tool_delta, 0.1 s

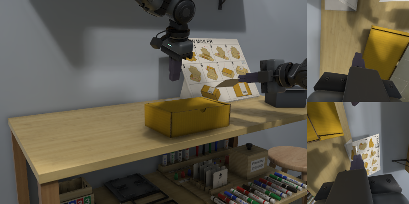R 285 114 907, -59 17 79, -7 -99 16, 0. L 67 108 910, -2 94 35, 55 31 -78, 0. Base. Camera 254, 0 21 98, 100 0 0

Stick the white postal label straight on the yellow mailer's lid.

R556495503500508499499 L500500500 B500500500
